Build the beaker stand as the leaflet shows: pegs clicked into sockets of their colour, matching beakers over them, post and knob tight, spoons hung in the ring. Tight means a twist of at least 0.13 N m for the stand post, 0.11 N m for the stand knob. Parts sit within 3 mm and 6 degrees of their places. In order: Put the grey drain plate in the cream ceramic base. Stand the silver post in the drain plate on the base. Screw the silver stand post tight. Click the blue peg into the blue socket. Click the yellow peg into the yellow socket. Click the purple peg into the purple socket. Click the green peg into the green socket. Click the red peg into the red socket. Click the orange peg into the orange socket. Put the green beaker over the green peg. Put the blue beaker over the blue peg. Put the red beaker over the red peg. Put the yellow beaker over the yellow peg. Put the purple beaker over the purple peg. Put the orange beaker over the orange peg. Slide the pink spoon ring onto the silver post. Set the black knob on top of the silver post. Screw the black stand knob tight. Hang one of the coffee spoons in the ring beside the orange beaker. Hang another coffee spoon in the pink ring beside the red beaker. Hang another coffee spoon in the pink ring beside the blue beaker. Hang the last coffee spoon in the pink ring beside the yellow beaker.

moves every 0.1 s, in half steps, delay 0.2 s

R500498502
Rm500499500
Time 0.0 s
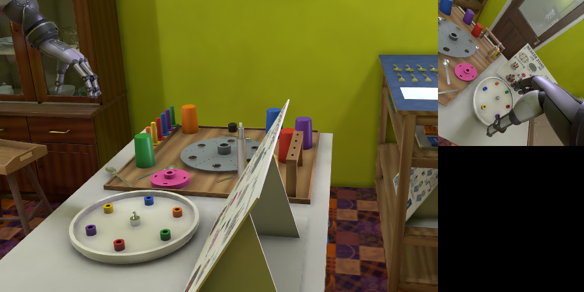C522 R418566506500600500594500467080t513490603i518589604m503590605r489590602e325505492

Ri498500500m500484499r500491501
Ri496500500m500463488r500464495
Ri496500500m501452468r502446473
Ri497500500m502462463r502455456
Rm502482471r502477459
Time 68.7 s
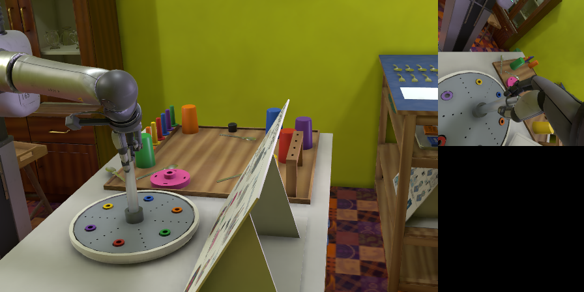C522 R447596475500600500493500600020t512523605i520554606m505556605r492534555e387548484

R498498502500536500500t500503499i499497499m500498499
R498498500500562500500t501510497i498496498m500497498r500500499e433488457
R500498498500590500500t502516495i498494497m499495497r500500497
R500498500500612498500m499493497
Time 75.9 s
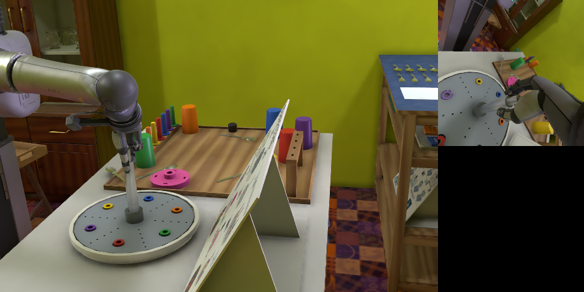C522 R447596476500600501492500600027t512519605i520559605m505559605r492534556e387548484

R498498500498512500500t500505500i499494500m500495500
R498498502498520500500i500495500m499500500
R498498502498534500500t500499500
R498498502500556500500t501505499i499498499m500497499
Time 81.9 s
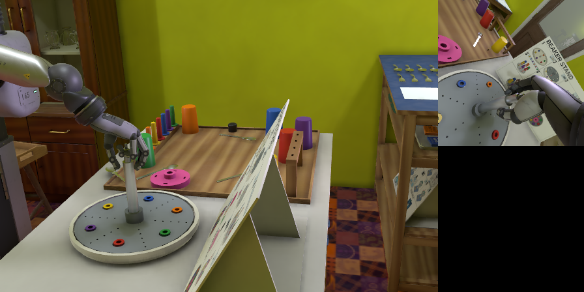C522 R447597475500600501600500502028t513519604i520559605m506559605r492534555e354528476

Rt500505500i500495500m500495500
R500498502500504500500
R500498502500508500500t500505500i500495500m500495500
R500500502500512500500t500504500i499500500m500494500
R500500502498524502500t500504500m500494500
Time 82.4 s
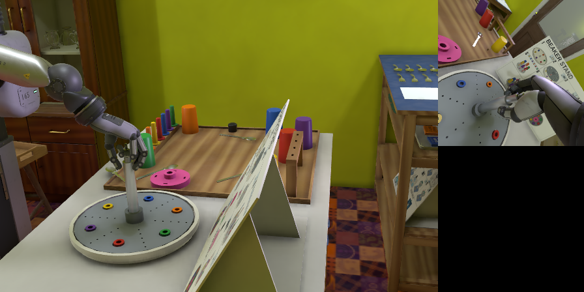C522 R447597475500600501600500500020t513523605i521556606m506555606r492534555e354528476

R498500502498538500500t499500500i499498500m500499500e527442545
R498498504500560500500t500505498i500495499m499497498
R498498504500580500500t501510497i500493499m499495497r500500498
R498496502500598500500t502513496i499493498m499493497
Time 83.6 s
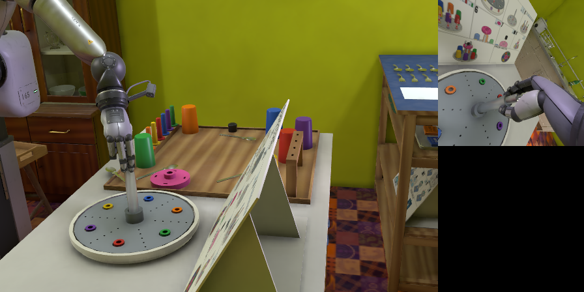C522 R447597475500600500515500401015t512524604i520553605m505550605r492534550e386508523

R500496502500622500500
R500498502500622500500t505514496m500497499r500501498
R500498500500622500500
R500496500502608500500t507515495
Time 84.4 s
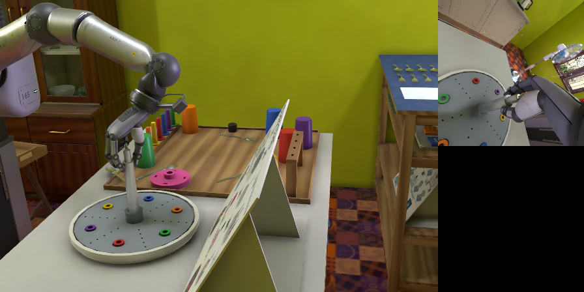C522 R448597476500600500410500456014t508526603i520553605m506552605r492535547e404532520

R500496496500502500500
hold
Rt510513496i499492497m500497499
Rt509511497i499493498
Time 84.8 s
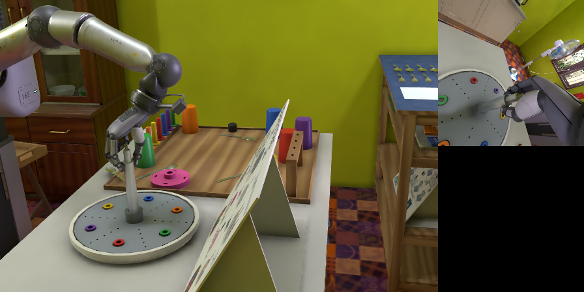C522 R447597476500600500409500458013t509526604i520554605m505550604r492536546e404533519

Rt504504499i499497499m500499500
R499496494502496500500t500499500i500501500m500501500
R499496494502488500500t500498500i500502500m500502500e493490493
R497496494502478500500t500497500i500503500m500503500
R498498496500450498500t500497500i500504500m500504500
R498498498500416498500t502495500i500504500m500506500r500499503
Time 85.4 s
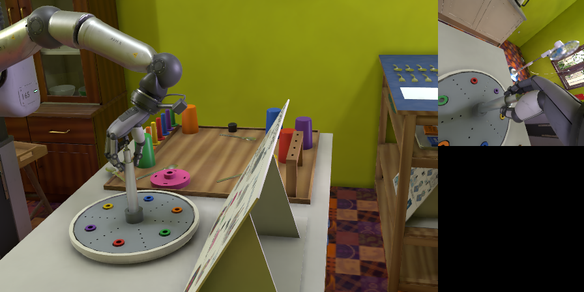C522 R448597476499600500410499457017t509524604i520555605m505552604r492536546e404533519

R498496502500390500500t503495500r500498505
R496496502500380500500t504496501r500498507e447414528
R496496504500408500500t502499501m501502501
R498498504500446500500r500500504
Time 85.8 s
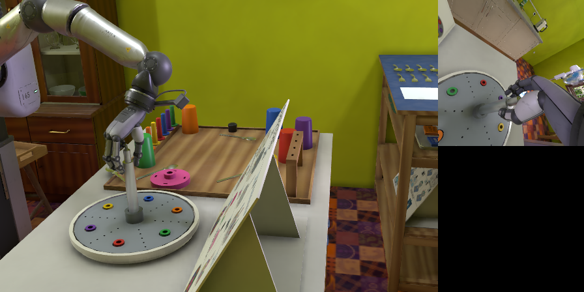C522 R448597475500600500434500425027t510519604i520559605m505558604r492535549e400523523

Rt500501500
hold
Rr500500501
hold
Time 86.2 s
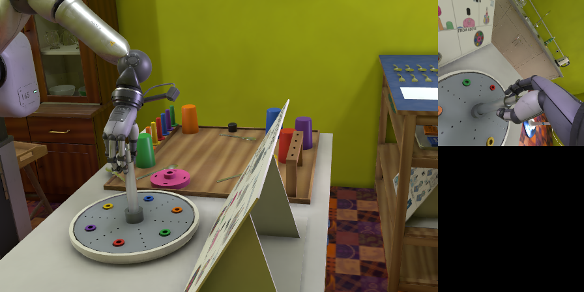C522 R447597475500600500469500405029t512518605i520560605m506560605r492534554e394515525

Rt500505500i500495500m500494500
R498498502
Rt500505500i500495500
Rt500501500i500495500m500494500
Rt500499500i500495500m500494500
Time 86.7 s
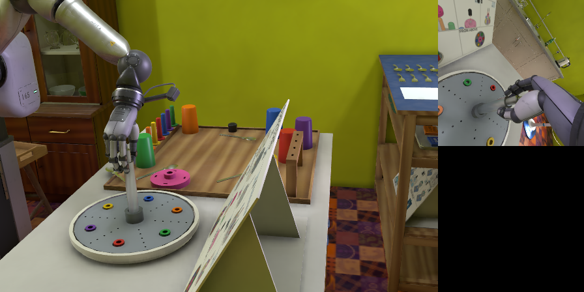C522 R448597475500600500470500405023t513521605i520557605m506556606r492534555e394515525

Rt500499500i500495500m500494500
Ri500494500m500500499
Rt501509498i499497499m499496498
Rt502519495i499494497m499492496r500500498
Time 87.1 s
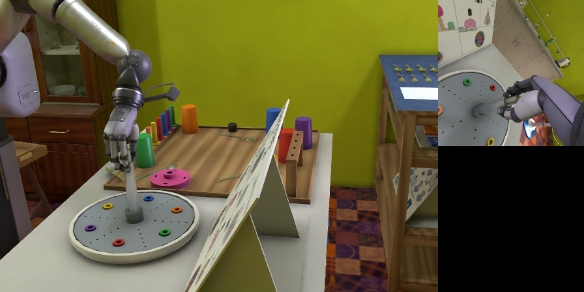C522 R447597475500600500470500405018t513521605i520552606m506551606r492534555e394515525

Rt502522493i498492496m499490496
R498498502500506500500t501518495m500492497r500500497
R498498502500520500500i498491497m500491496
R498498502500534500500r500500498
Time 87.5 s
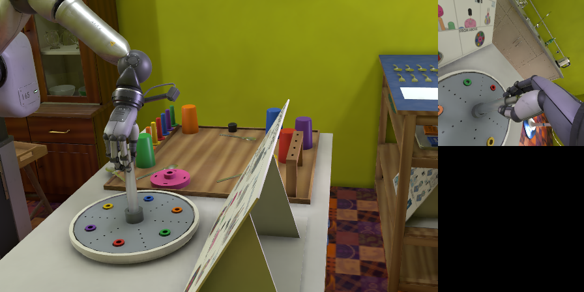C522 R447597475500600500470500405014t513523604i520551605m505550605r492534554e394515525

R498498504500544500500t502518494r500500498
R498498504500546500500
R498498504500548500500t504519494m499490496r500500498
R496498504498548500500t506521493i498490497m499488495r500500498
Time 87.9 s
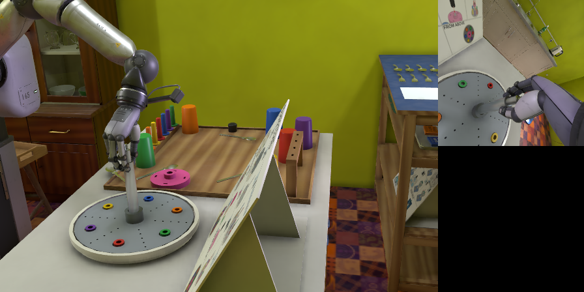C522 R448597475500600500452500412014t510523604i520550605m506551605r492534551e396518525

R496498504500548500500t508523492i498489496m499487494r500500498
R496498504500548500500t509524491m499486493r500501498
R498498502500548500500
R498498502500548500500t510524491
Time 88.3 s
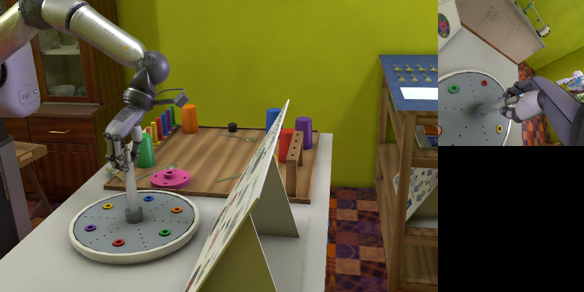C522 R447597475500600500430500428013t508524604i520550605m506551606r492534549e400523524

R498496502500548500500
R498496502500542500500t512524491i497489495r500501499
R498496502500528498500
Rt514524491i497488495
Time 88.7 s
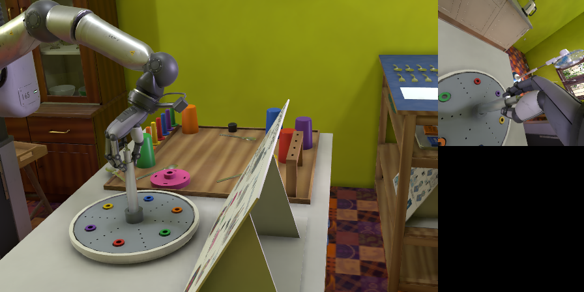C522 R447597475500600500413500450012t507525604i521550605m506551605r492535548e403530521

hold
R500496502500502500500
Rt515524491
hold
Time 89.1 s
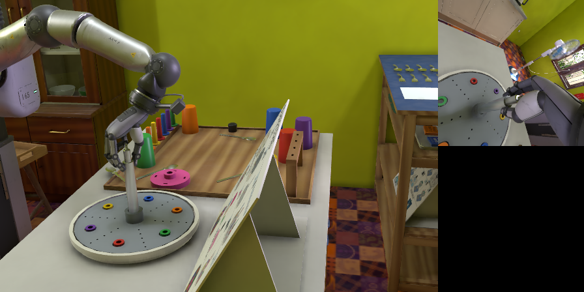C522 R447597476500600500409500458012t507525604i520550605m506550605r492536547e404533519

Rt513521493i497489496m499489495
Rt506509498i499495498m499496498
Rt499500500i500501500m500501500
Rt499498500i500502500m500502500
Rt500497500i500503500m500503500
R500498500t501496500i500503500m500504500
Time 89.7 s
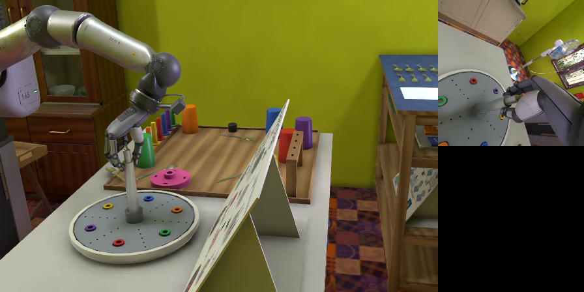C522 R447597476500600500409500459015t507524604i521552605m506551605r492536547e404533519

Rt503493500i500507500m500509500r500499503
Rt504496500m500509499r500498505
Rm500506500r500498506
Rt503501500m500501500r500499505
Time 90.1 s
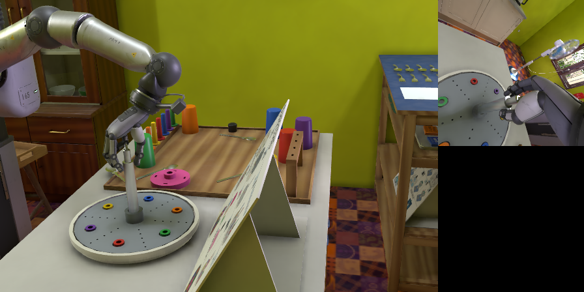C522 R447597475500600500409500459026t508519604i521557605m506557605r492535548e404533519

Ri499501500r500500504
hold
hold
hold
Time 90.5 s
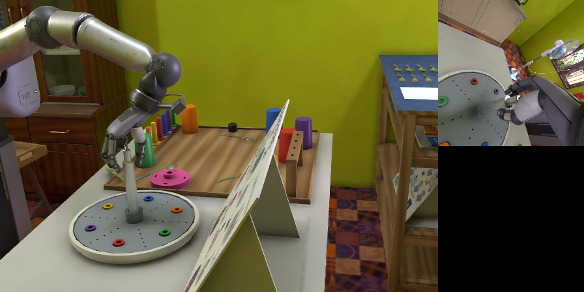C522 R447597475500600500409500458029t512518604i520560605m506560605r492534555e404533519

R498498502498492500500
R500498502498482500500
R500498502498456500500e486462516
R498498502500434500500
R498496502500416500500
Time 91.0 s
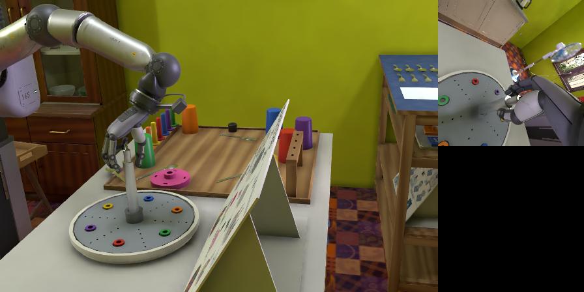C522 R448597475500600500412500453029t512519604i520560605m506560605r492534555e404532520

R498496504500414500500
R498496504500436500500
hold
hold
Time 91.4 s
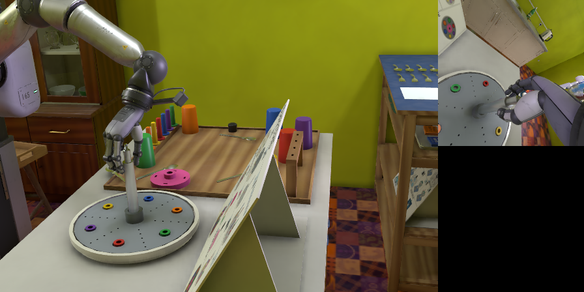C522 R448597475500600500441500419029t512519604i520560605m506560605r492534555e399522524

hold
hold
hold
Rt501504501i500495500m499495500
hold
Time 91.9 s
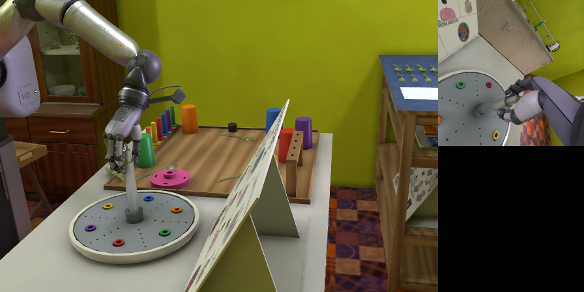C522 R448597475500600500449500414029t512519604i520560605m506560605r492534555e397519525

Rt501504500i500495500m500495500
Rt500505500i500494500m500495500
Rt500501500i500495500m500495500
Ri500494500m500495500
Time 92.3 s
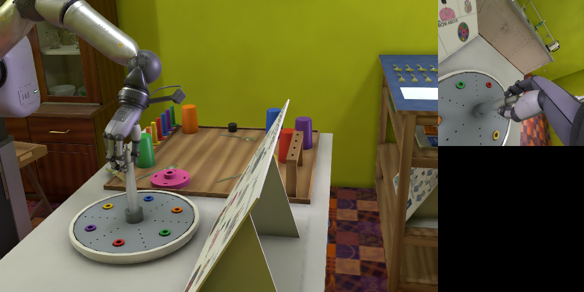C522 R448597475500600500449500414020t513522605i520555605m505555605r492534555e397519525

Rt500505499i500497499m500498499
Rt502517495i499494497m500494497r500500498
Rt503526490i498490496m499491495
Rt503528488i498488495m499489494r500500497
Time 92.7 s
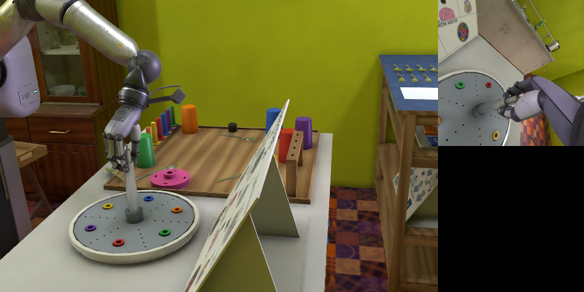C522 R447597475500600500449500414017t512522605i520552606m505552606r492534555e397519525

R498498502498506500500t503527489i498487495m499488494
R498496500500514500500r500500498
R498496500500524500500r500500498
R498498500500528500500r500500498
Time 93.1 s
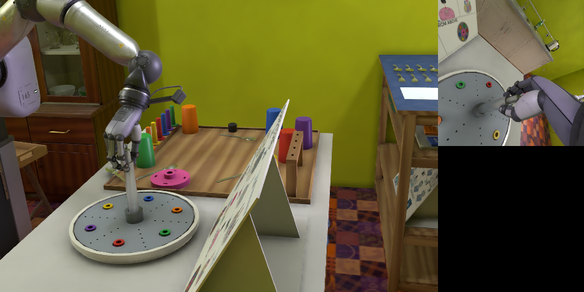C522 R448597475500600500448500415014t512525604i520552605m504552605r492534552e398519525

R498498502500530498500
R496498502500530498500t506526489r500500498
R496496502500530500500t506523491i498489496m500489495r500500498
R496496502500530500500t507525490i498488496m500488495
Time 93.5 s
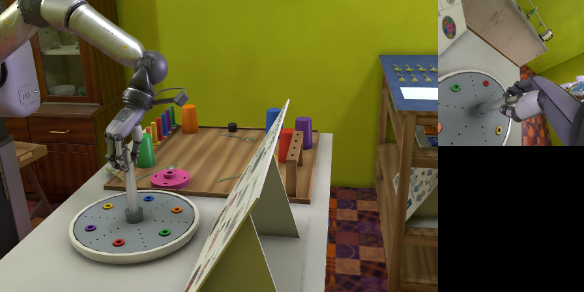C522 R448597475500600500435500424013t510525604i520551605m504552605r492534550e399522524

R496496502500530500500t507526489m500488494r500501498
R496498502500530500500
R496498502500526500500t509526489i497488495
R496498502500520500500
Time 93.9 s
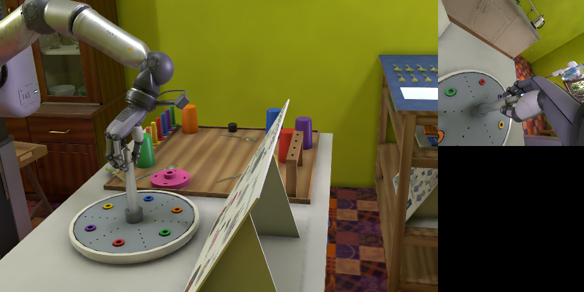C522 R448597475500600500423500436013t509526604i521550605m504552605r492534548e401526523

R496496502500516500500t511526489m500487494r499501499
R496496502500514500500
R498496502500512500500
R498496500500510500500
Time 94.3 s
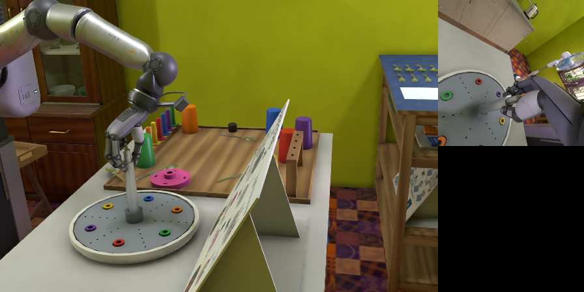C522 R448597475500600500416500445012t508526604i521550605m504551605r492535547e403529521

R498496500500510500500t512526489i496487495
R498496502500510500500
R498496502500512498500t514526489
R496496502500512498500
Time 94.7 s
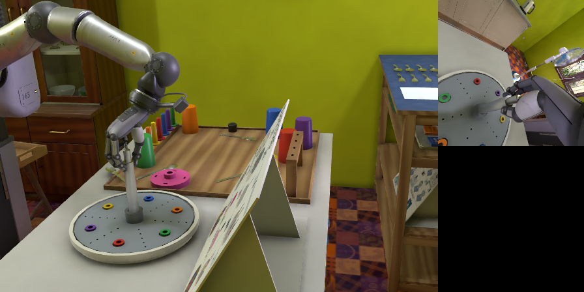C522 R448597475500600500413500450012t508526604i521550605m504551605r491536547e403531520

R496496502500512500500
R498498502500510500500
R498498502500508500500
Rt515527488i497486494
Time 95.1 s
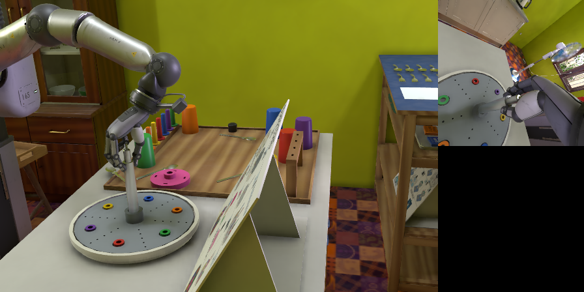C522 R448597475500600500410500456013t508526604i520551605m504551605r491536547e404532520

hold
hold
Rt509514496i499493498m500494498
R498496500t499500500i501500500m500499500
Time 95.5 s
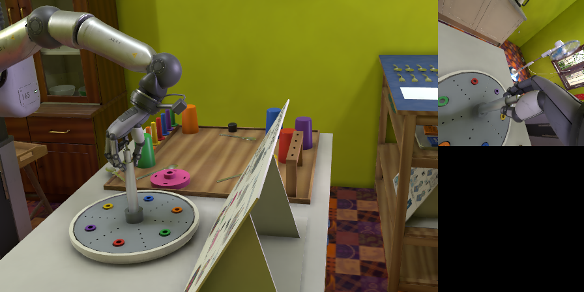C522 R448597475500600500409500458013t508526604i520551605m504551605r491536547e404533519

Rt500498500i500501500m500502500
Rt500497500i500503500m500503500
R498498502t501497500i499504500m500504500
Rt502494500i500507500m500507500r500499502
Rt504495500r500499504
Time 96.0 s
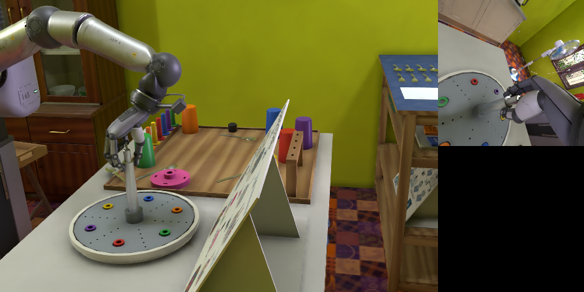C522 R448597475500600500409500458018t507522604i520553605m504554605r491536547e404533519

Rt504497500m501504500r500500505
Ri500502500r500500505
Rt502501500r501499505
hold
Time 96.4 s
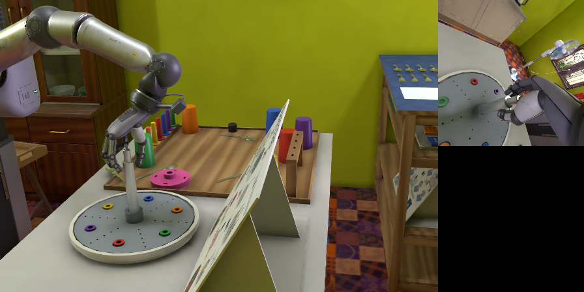C522 R447597475500600500409500458029t511518604i520559605m505560605r491535551e404533519

hold
Rr500500501
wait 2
R498498502500494500500
R498498502500482500500
R498498502500456500500
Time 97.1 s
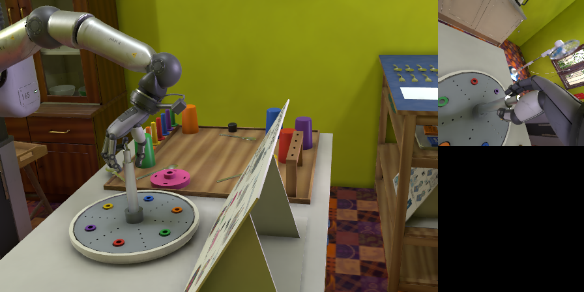C522 R447597475500600500409500458029t512519604i520560605m505560605r492534555e404533519

R498496502500432500500e477442527
R498496504500416500500
R498496504500414500500
R498498504498438500500
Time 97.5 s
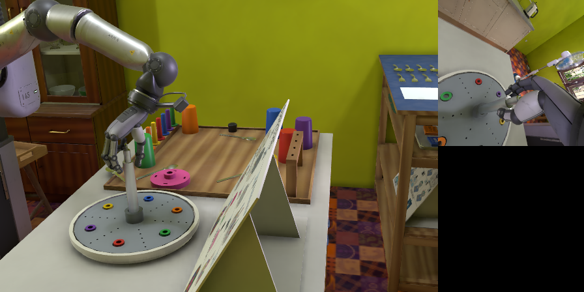C522 R448597475500600500420500441029t512519604i520560605m505560605r492534555e402528522

R498498502498466500500
hold
hold
hold
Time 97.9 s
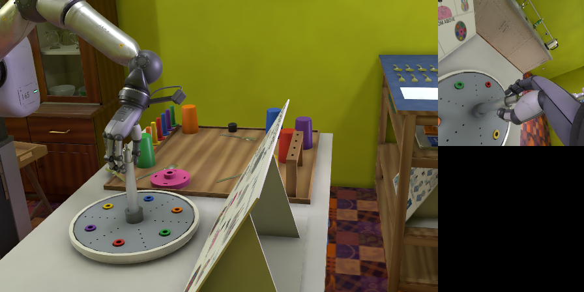C522 R447597475500600500448500414029t512519604i520560605m505560605r492534555e398520526

hold
Rt500504500i500495500m500495500
hold
Ri500495500
Rt500503500i500495500m500495500
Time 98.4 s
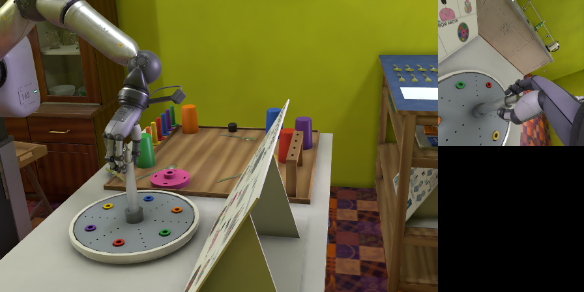C522 R447597475500600500449500414025t512520604i520558605m505558605r492534555e398519526

Rt500498500i500495500m500495500
Ri500495500m500495500
Rt501500500i500498500m500499500
Rt501511498i499495498m500496498r500500499
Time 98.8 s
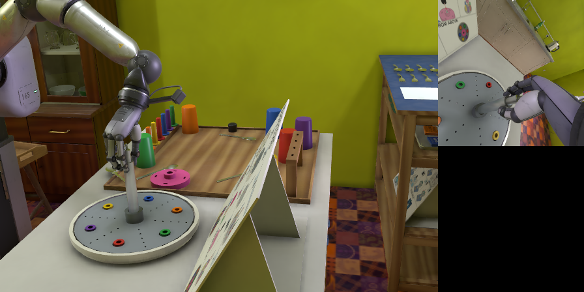C522 R447597475500600500449500414018t512521604i520553606m505552605r492534555e398519526

Rt502522493i498491496m499491495r500500497
Rt503529489i497487494m499487493
R498496502500506500500t503527490m499488494
R498496502500514500500i498486495m500487494r500500498
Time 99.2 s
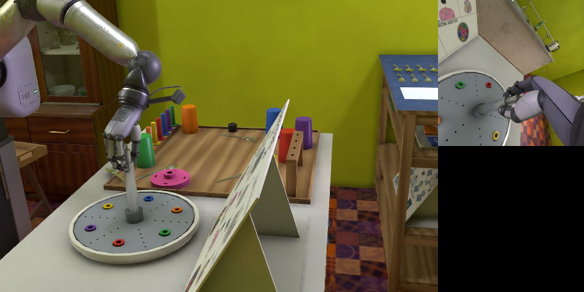C522 R447597475500600500449500414015t512524604i520551605m505551605r492534553e398519526

R498496502500524500500r500500498
R498496502500528500500r500500498
R498496502500530498500t504526489r500500498
R498498502500530498500
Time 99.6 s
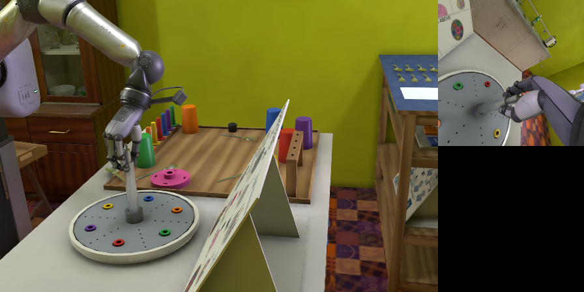C522 R447597475500600500442500419014t512524604i521550605m506551605r492534551e398521525

R498498502500530500500r500501498
R498498502500530500500
R498498502500530500500t508526489m497486493r500501498
R498496504500530500500
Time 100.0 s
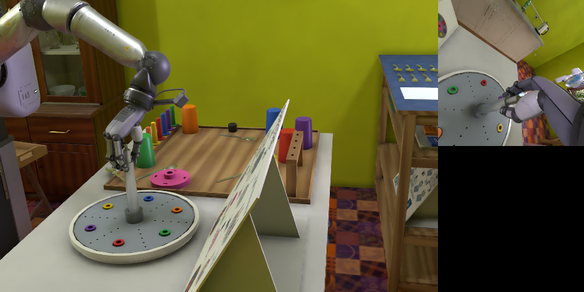C522 R447597475500600500429500430013t509524604i521549605m507552605r492535549e401524524

R498496504500530500500t511526489r500501499
R498496502500530500500
R496496502500526500500
R496496502500520500500
